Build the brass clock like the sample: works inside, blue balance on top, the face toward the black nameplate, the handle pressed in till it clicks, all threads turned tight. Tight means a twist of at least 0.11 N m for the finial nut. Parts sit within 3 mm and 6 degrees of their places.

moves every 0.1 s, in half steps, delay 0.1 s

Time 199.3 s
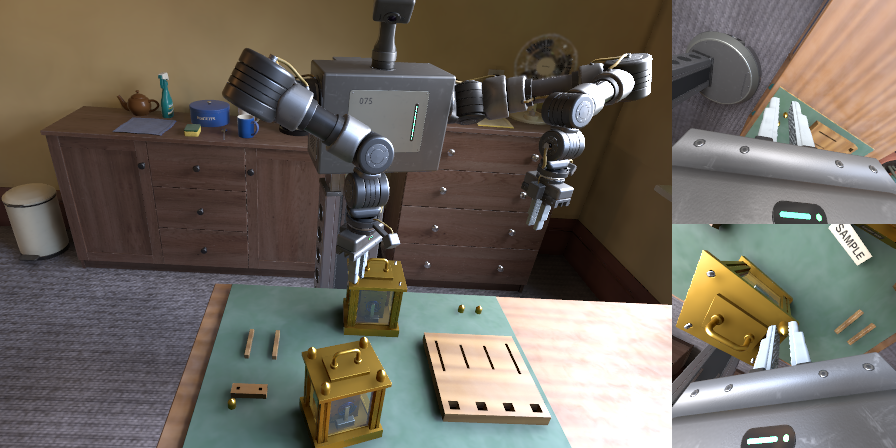C530 R521651449500600500431500427015e469550448 L635637496500600500539500408014e681548531

R500496500500618500500
R500496500500616500500e495508498
R500496500500618500500
R500496500500618500500
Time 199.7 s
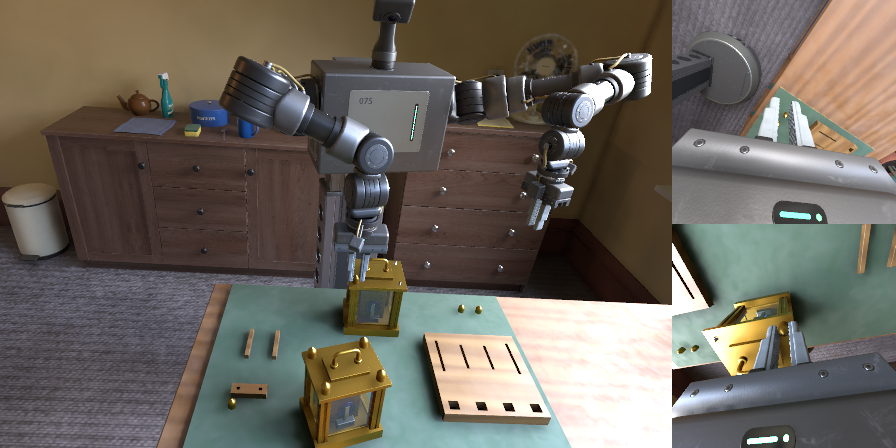C530 R521651449500600500400500507015e467552447 L635636496500600500539500408014e681548531

R500496500500620500500e497506499
R501498502500618500500
R501498502500618500500
R501498502500618500500
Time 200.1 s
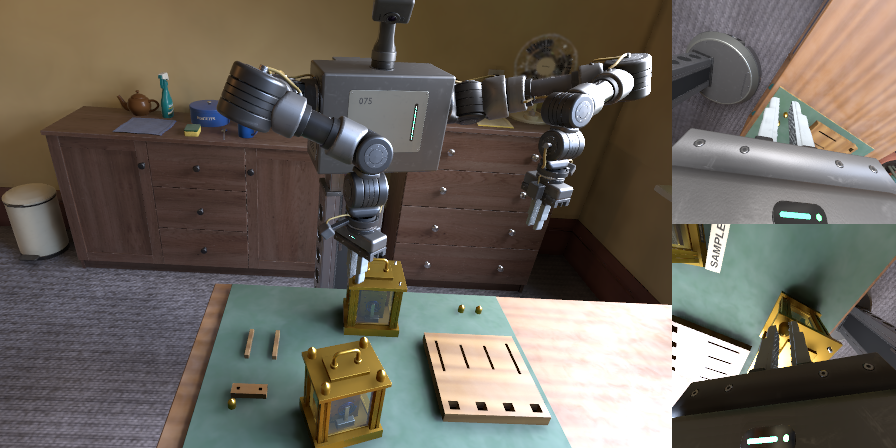C530 R521651449500600500451500587015e466555446 L635636496500600500538500408014e681548531

R500498500500618500500e499510498
R500498500500618500500
R500500500500618500500
R500500500500620500500e495510498
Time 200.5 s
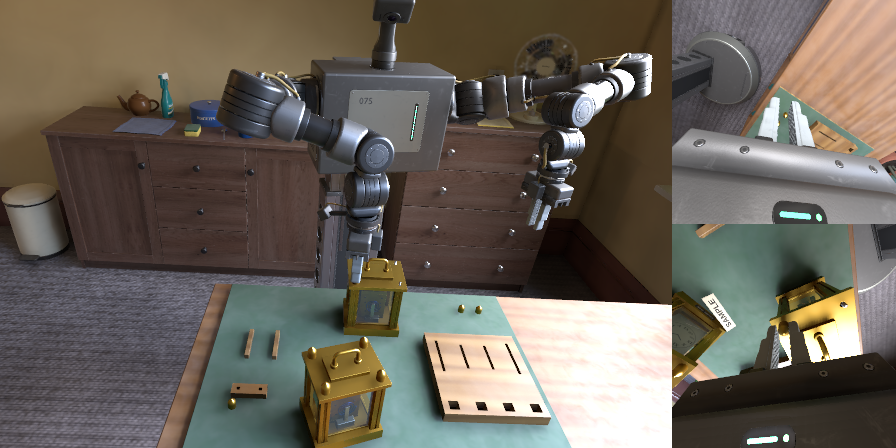C530 R521651449500600500526500597015e466557446 L635636496500600500539500408014e681548531

R500500500500610500500
R500500500500570500500
hold
hold
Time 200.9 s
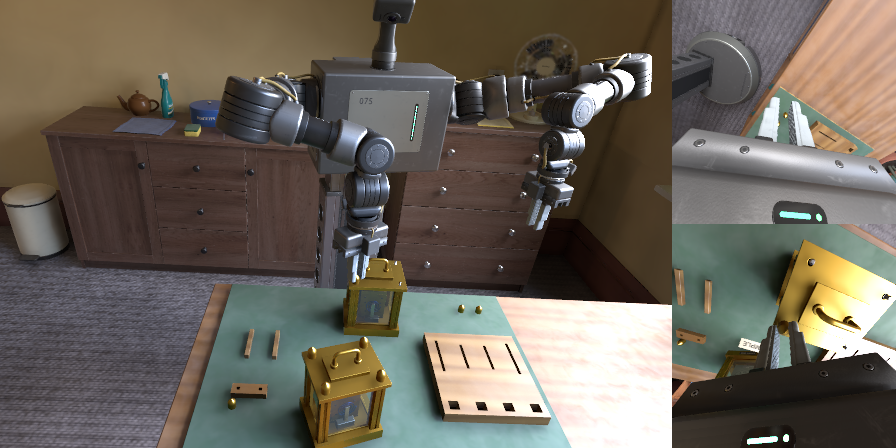C530 R521651449500600500584500554014e465560445 L635637496500600500539500408014e681548531

R500500500500502500500
hold
hold
R498500501500500500510
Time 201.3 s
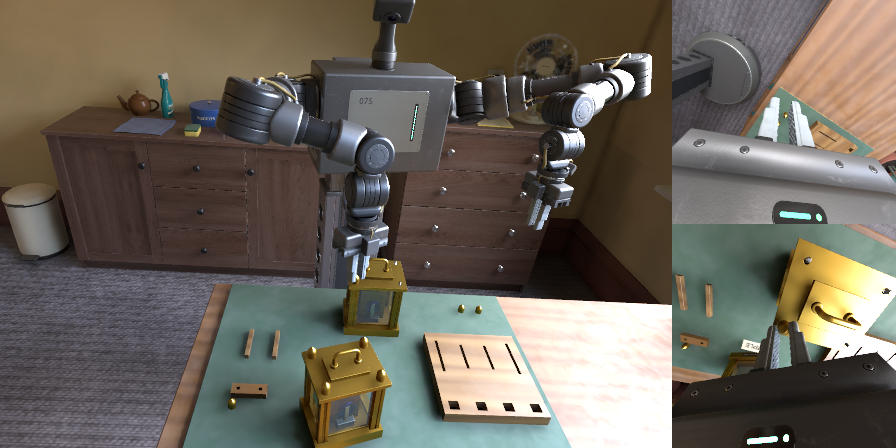C530 R521651449500600500585500552015e465560445 L635637496500600500539500408014e681548531

R498500501500500500508
hold
hold
hold
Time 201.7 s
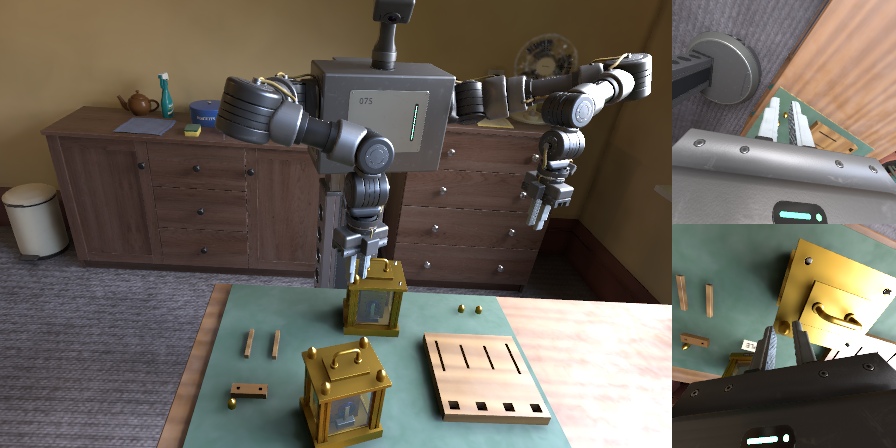C530 R521651449500600500585500552023e465560445 L635637496500600500539500408014e681548531

hold
R499476498500496500500e504460509
R493452492500488500511e496438517
R471454474500466500500e468452516
R446472452500440500500e445476514
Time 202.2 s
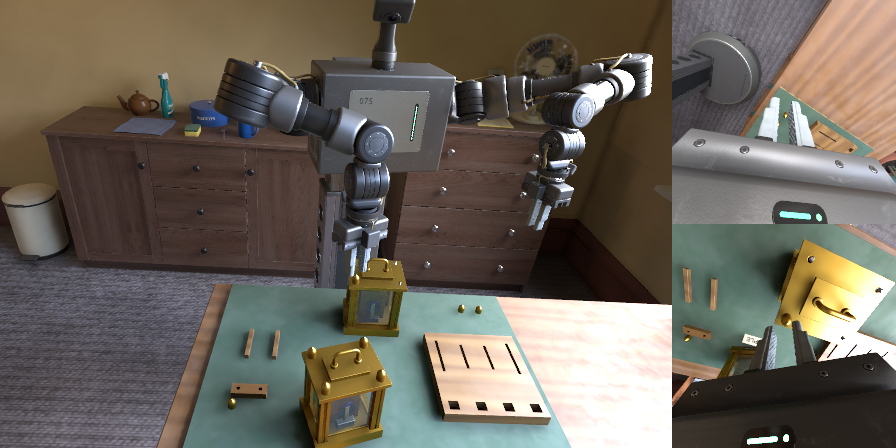C530 R520644448500600500581500559023e464553447 L636637496500600500538500408014e681548531

R427502431500418500500e440498510
R419528419500406500500e441512507
R417546420500404500500e448522504
R420550423500404500500e460524502
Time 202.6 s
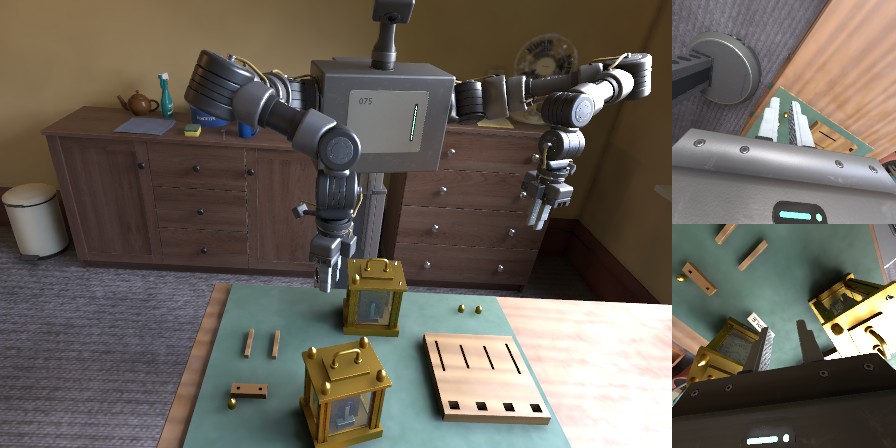C530 R504646432500600500531500595034e452551450 L635636496500600500539500408014e681548531

R420550423498404501500e470524500
R417552422498404501500e480524499
R419554421498406501500e490524497
R422552422498408501500e492538495
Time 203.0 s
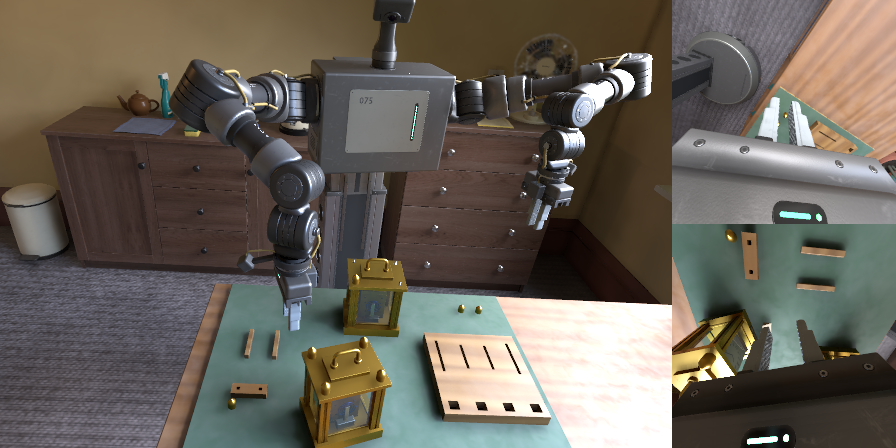C530 R486658416500600501460499592034e445556450 L635637496500600500539500408014e681548531

R424552424498408501500e486562492
R424554428498410501500e496566491
R433558435498420501500e507564489
R445562446498432501500e517568487
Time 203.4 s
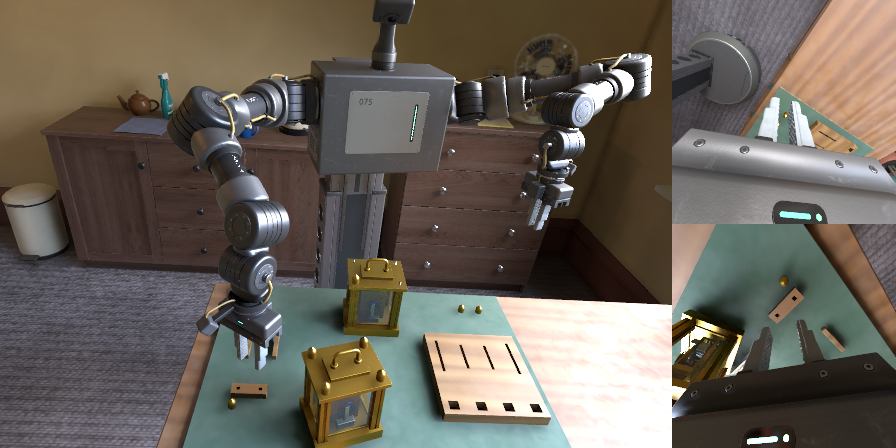C530 R469669399500600500411500546034e444567448 L635637496500600500538500408014e681548531

R463558465500454500500e521566492
R483552483500474500500e515560494
R495530493498488501500
R497512499498496501500
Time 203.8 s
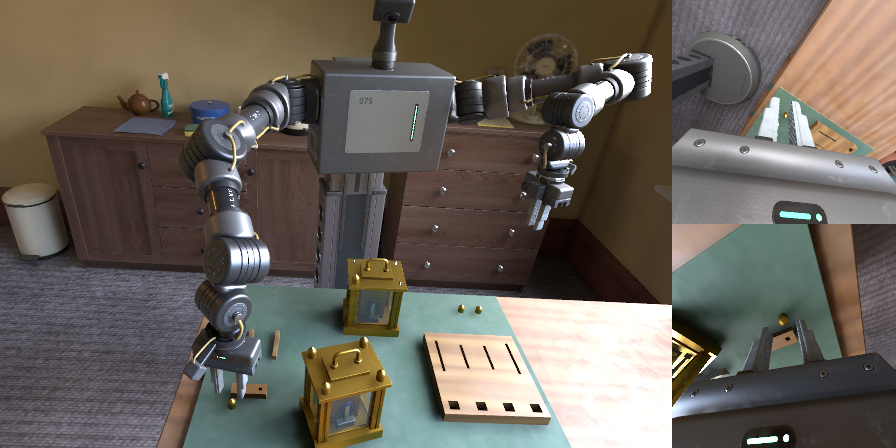C530 R462681393500600501402500518034e447581446 L635637496500600500538500408014e681548531

hold
hold
R503514501
R504528500e506530500
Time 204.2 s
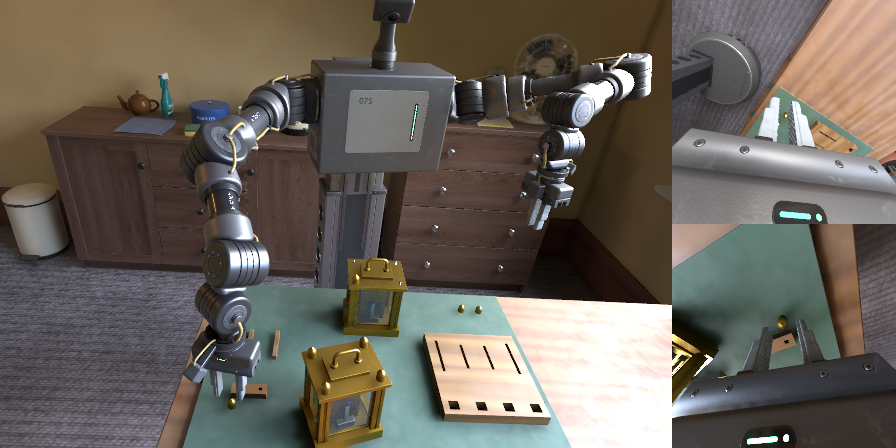C530 R462682393500600500401500517034e448583446 L635636496500600500539500408014e681548531

R503532501
R500526500500500500466
R502514499
hold
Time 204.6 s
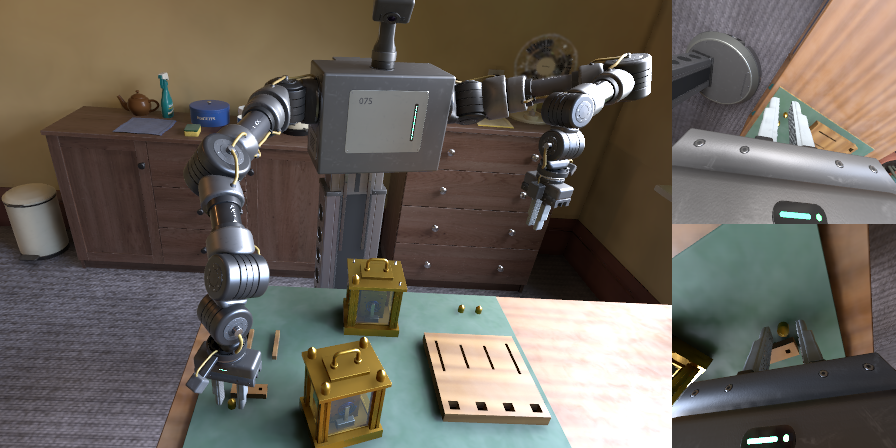C530 R462688393500600500401500517025e449588446 L635636496500600500539500408014e681548531

hold
hold
hold
R505480507500490500500
R512458515500476500500
